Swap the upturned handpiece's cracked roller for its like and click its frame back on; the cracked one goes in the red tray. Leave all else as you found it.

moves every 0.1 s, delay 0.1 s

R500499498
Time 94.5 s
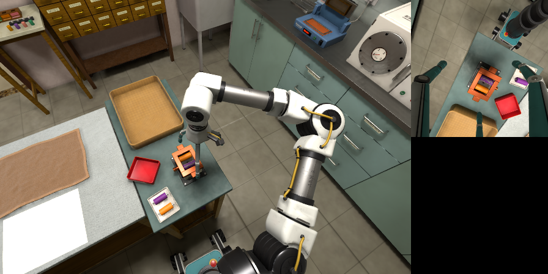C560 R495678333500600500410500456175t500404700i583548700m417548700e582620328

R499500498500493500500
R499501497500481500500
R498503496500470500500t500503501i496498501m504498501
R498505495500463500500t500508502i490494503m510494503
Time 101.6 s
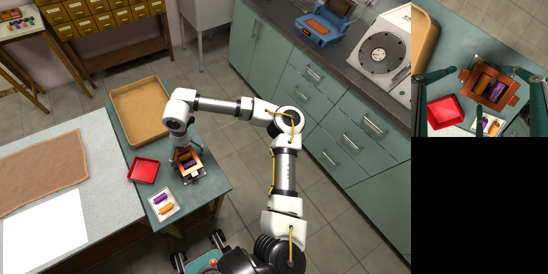C560 R477704345500600500547500412122t500433699i559534700m441534699e565637338

Rt500506500i490494500m510494500
Rt500506500i496498500m504497500
Ri496498500m504498500
Rt500508500i490495500m510495500
Rt500512500i484492500m516492500
Ri484492500m516492500
hold
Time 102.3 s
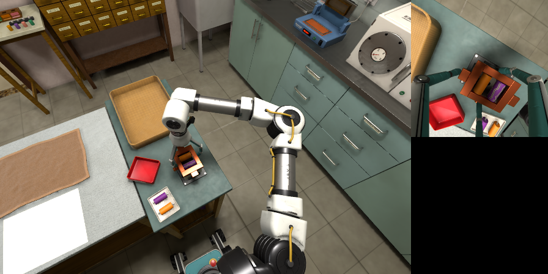C560 R477704345500600500547500412105t500443699i552529700m447529699e565637338

Rm516493500
hold
hold
hold
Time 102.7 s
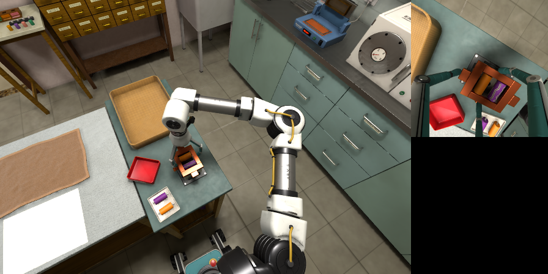C560 R477704345500600500547500412105t500443699i552528700m447529699e565637338

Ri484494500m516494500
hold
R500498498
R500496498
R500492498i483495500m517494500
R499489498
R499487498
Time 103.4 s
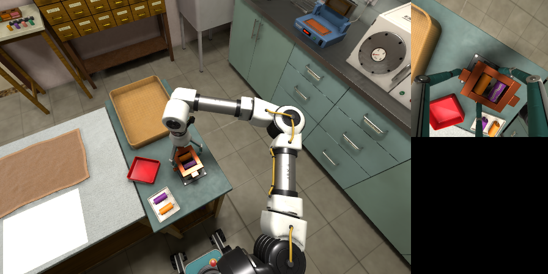C560 R477703344500600500547500412104t500444699i552529700m447529700e566636338

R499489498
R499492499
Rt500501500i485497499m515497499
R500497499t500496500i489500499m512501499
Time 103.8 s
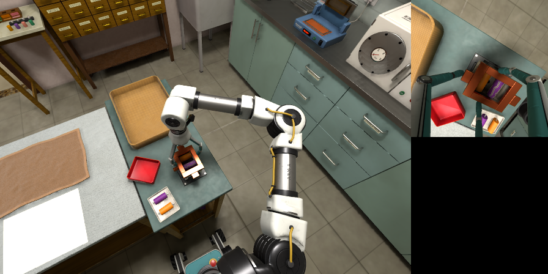C560 R477701344500600500547500412099t500451699i552528700m447528700e565635338

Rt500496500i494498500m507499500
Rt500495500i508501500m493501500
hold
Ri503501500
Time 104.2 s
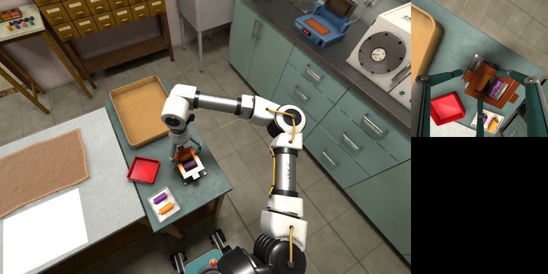C560 R477700344500600500547500412095t500446699i547527700m454527699e565635338

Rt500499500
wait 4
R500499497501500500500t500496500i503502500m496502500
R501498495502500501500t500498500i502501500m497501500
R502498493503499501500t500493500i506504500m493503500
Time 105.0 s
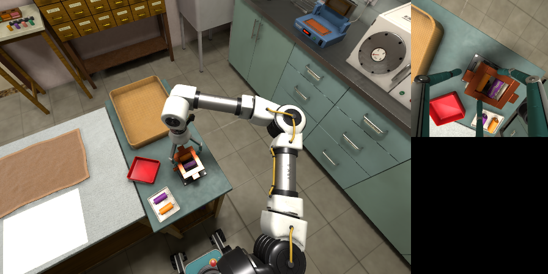C560 R477700344500600501547501412103t500442699i550529700m450529699e566635338

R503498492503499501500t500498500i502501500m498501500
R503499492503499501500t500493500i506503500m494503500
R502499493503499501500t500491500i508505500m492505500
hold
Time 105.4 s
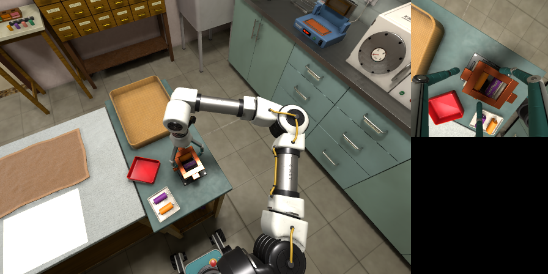C560 R478700342498600504548505412119t500434699i557533700m443533699e568635337

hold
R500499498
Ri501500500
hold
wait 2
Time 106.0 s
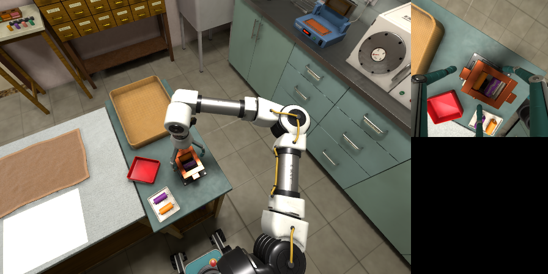C560 R478700342498600505548506413128t500430699i561535700m439535699e568634337

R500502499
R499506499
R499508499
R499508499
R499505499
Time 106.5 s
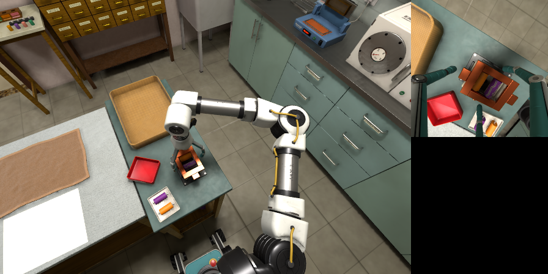C560 R478703342498600505548505413128t500430699i561535700m439535699e568636338

hold
hold
hold
Rt500506500i496498500m506497500
Rt500512500i491495500m510494500
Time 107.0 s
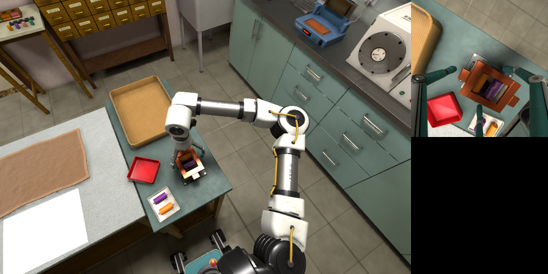C560 R478703342498600505548506413126t500431699i561535700m440535699e568636338

Rt500513500i490494500m511494500
Rt500505500i491495500m505497500
Rt500501500i499499500
Rt500505500i493497500m509495500
Rt500510500i488494500m515492500
Rt500512500i484492500m517491500
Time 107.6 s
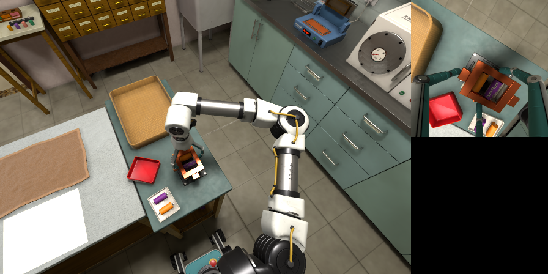C560 R478703342498600505548506413106t500443699i553530700m447529699e568636338

hold
R500499498m517494500
Ri484493500
hold
hold
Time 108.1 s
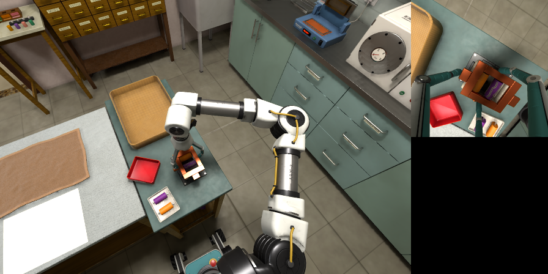C560 R478703342498600505548506413104t500444699i553529700m448528699e568636338

R500496499
R500492499498500499500i484494500m518495500
R500487499
R499485499497500499500
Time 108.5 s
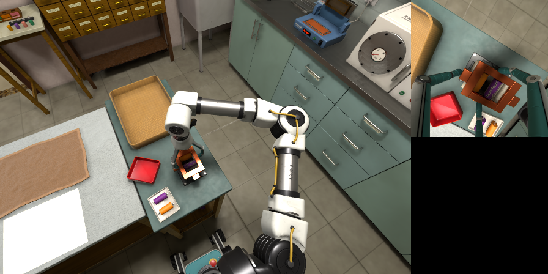C560 R479702342499600504548504413103t500446700i553529700m448530700e568635338

R499485499497500499500t500506499i483495499m518493499
R499488499497500498500
R499491499
R499495499499500499500t500505500i484497499m517495499
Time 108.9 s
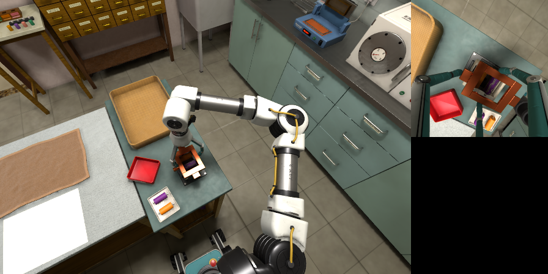C560 R478698342500600501548501412103t500446699i553530700m448530700e566634338

Rt500504501i485498500m515495500
Rt500503501i486498500m514496500
hold
Rt500505499i482495499m519494499
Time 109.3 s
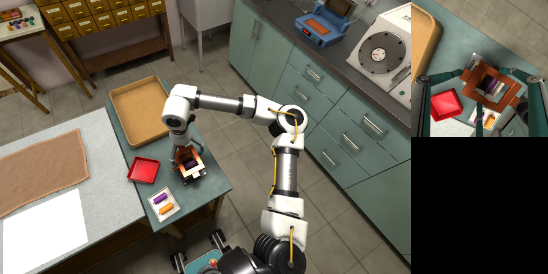C560 R478698342500600500548500413104t500446700i553531700m447530700e566634338

Rm520493499
Ri481495499m519494499
Rt500504500i484496500m518495499
Rt500503501i485497500m516496500
Rt500502501i486498500
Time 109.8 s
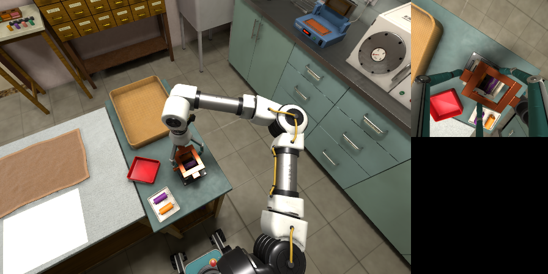C560 R478698342500600500548500412104t500447699i553531700m448530700e566634338

Rt500502500
Rt500504499i481495499m520494499
hold
Rt500504500i481496499m519495499
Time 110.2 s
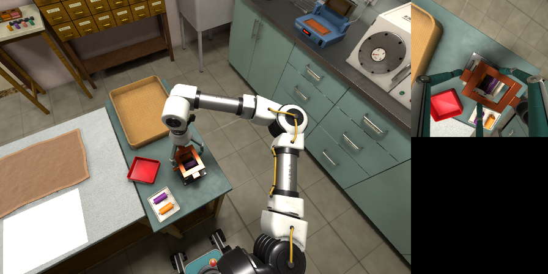C560 R478698342500600500548500412104t500447699i552531700m448531700e566634338

Rt500503500i483497500m518496499
Rt500502500i484497500m517496499
Ri485497500
hold
Rt500503500i483496499m518496499
R499498498
R496498496
R490497493
R480497487i484497500m517496499
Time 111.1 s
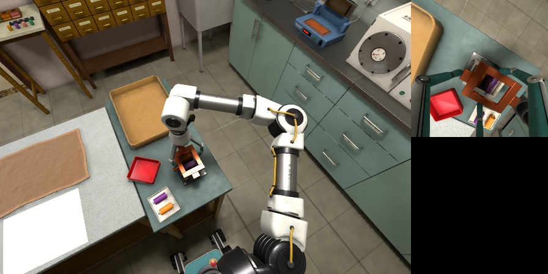C560 R477697341500600500548500412104t500447699i553531700m448531699e565634338

R469498481t500502500i485497500m516496499
R457499473
R448500468m516496500e451495502
R443502464e446495500
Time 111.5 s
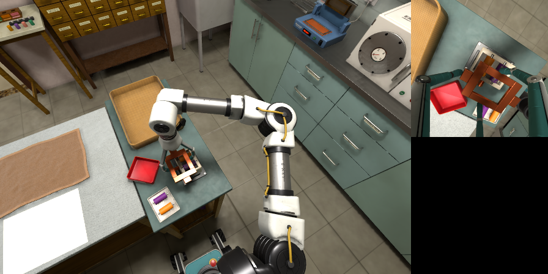C560 R465697334500600500548500413104t500447699i553531700m448531699e553633339

R441505463i486497500e444495497
R440508463
R441510463i484497500
R441511463
